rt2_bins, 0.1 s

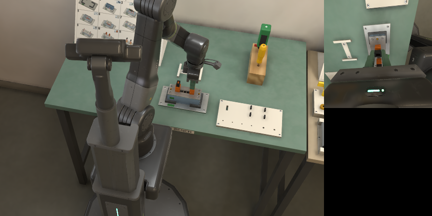R 351 -177 116, 0 0 -100, -100 -1 0, 19. Base. Camera -758 -253 1432, 59 11 -80, 20 -98 2

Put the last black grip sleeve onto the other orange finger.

0 128 128 127 128 128 128 254 128 128 128
